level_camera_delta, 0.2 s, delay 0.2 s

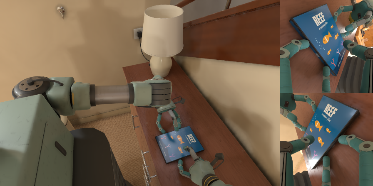R 173 688 265, -23 57 79, 21 82 -53, 59, tips 0 -37 146, 32 19 146, -33 19 146. L 129 680 398, 25 53 -81, 16 -85 -50, 82, tips 0 48 147, 42 -25 146, -42 -25 147. Camera 717, -4 72 69, 100 5 0

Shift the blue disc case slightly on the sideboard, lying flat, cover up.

R492500504505505501501t500500500i500498500m499500500 L501498493500505500498t500500500i500502500m501502500
